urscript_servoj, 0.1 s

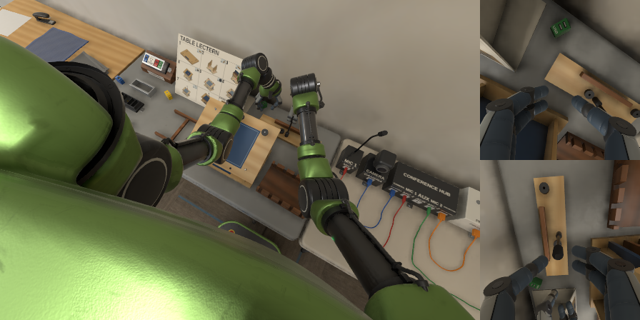R joints -31 36 65 -21 -67 -146, 663 91 936, 0 0 -100, -100 0 0, 33, tips 0 -25 145, 12 25 146, -12 24 146. L joints 7 30 68 38 -84 109, 676 225 891, 0 0 -100, 43 -90 0, 32, tips 0 25 145, 12 -24 146, -12 -24 147. Torso joints 669. Base. Camera 87 31 1652, 35 20 -91, 50 -87 0
servoj([-0.5490, 0.6368, 1.1273, -0.3748, -1.1656, -2.5552]) # right
rq_move(189) # right
set_thumb([0.000, -0.025, 0.145]) # right
set_index([0.012, 0.025, 0.146]) # right
set_middle([-0.012, 0.024, 0.146]) # right
servoj([0.1206, 0.5300, 1.1787, 0.6625, -1.4741, 1.9047]) # left
rq_move(190) # left
set_thumb([0.000, 0.025, 0.145]) # left
set_index([0.012, -0.024, 0.146]) # left
set_middle([-0.012, -0.024, 0.147]) # left
set_torso([0.669])
set_base([0.000, 0.000, 0.0000])

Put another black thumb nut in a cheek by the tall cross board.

servoj([-0.5487, 0.6504, 1.0402, -0.3926, -1.1017, -2.5169]) # right
rq_move(188) # right
set_middle([-0.012, 0.024, 0.147]) # right
set_index([0.012, -0.024, 0.147]) # left
set_base([0.000, 0.000, -0.0002])
